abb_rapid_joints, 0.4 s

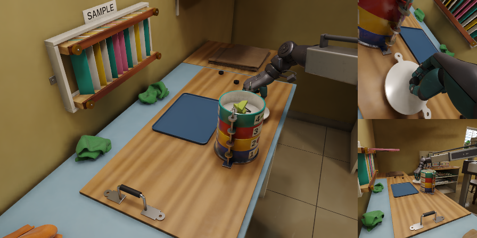R joints 63 78 164 37 -67 -79, 448 -536 61, 0 0 -100, 100 8 0, 16, tips 16 31 122, 24 62 122, 6 61 123, -8 29 67, -17 30 58. Torso joints 694. Base. Camera 650 372 640, 7 -81 -58, -100 -7 -2
MoveAbsJ [62.7,78.1,164.4,37.1,-67.1,-78.7], vmax, fine, tool0;
g_MoveTo 15.9;
Set_thumb [15.6,30.6,122.2];
Set_index [23.6,61.6,122.3];
Set_middle [6.1,61.2,123.1];
Set_ring [-7.9,28.5,66.9];
Set_little [-16.5,30.0,58.2];
Set_torso [694.2];
Set_base [0.0,0.0,0.0];

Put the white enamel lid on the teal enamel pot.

MoveAbsJ [59.3,83.7,184.5,35.3,-69.9,-72.7], vmax, fine, tool0;
g_MoveTo 1.0;
Set_thumb [16.6,46.3,117.1];
Set_index [22.5,55.7,120.7];
Set_middle [5.8,52.2,119.4];
Set_ring [-7.9,28.5,63.9];
Set_little [-16.5,30.9,57.7];
